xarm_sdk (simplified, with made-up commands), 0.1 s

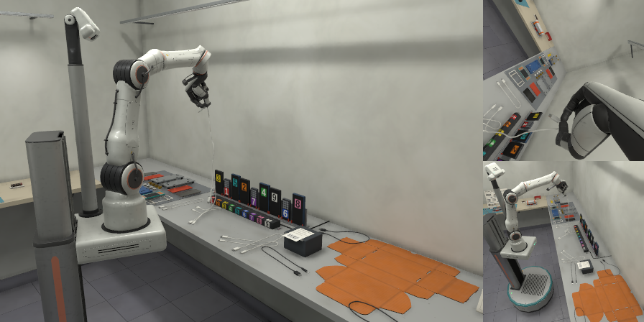R 492 477 1341, 47 17 -86, -34 94 0, 0, tips 24 57 155, 27 75 157, 9 64 90, -14 61 80, -31 59 73. Base. Camera -6 -1375 1538, 34 91 -24, 94 -35 -1
arm.set_servo_cartesian([492.1, 477.3, 1340.6, 180.0, 30.2, -160.3])
arm.set_gripper_position(0)
arm.move_thumb(24.1, 56.8, 154.7)
arm.move_index(26.8, 75.1, 156.9)
arm.move_middle(9.0, 63.9, 89.8)
arm.move_ring(-14.3, 60.8, 80.3)
arm.move_little(-31.0, 59.0, 72.8)
base.move(0.0, 0.0, 0.0)

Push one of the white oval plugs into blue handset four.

arm.set_servo_cartesian([488.2, 490.8, 1339.6, 179.6, 30.4, -160.4])
arm.move_thumb(25.1, 61.1, 152.5)
arm.move_index(27.7, 71.1, 154.8)
arm.move_middle(9.0, 63.9, 90.0)
arm.move_ring(-14.5, 61.3, 80.2)
arm.move_little(-30.3, 58.9, 72.9)
